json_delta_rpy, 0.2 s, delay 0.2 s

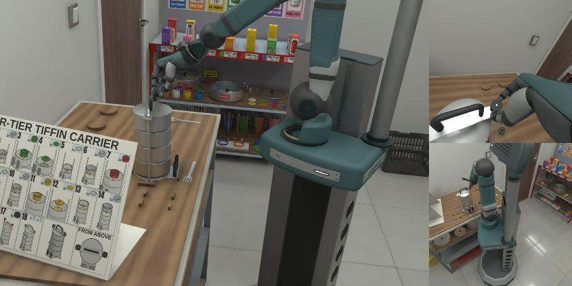R 235 -409 1149, 43 -9 -90, -20 -98 0, 10, tips 13 29 124, 15 64 125, 7 44 66. Base. Camera 1176 459 1620, -74 -51 -45, -59 80 6

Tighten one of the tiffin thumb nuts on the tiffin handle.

{"arm": {"position": {"x": 0.5, "y": -0.3, "z": 0.2}, "rotation": {"roll": 0.9, "pitch": 2.7, "yaw": 2.1}, "grip": 0.19, "thumb": {"thumb_x": 0.9, "thumb_y": -3.6, "thumb_z": 0.1}, "index": {"index_x": 0.2, "index_y": 4.1, "index_z": 0.2}, "middle": {"middle_x": 0.4, "middle_y": 0.0, "middle_z": 1.2}}}
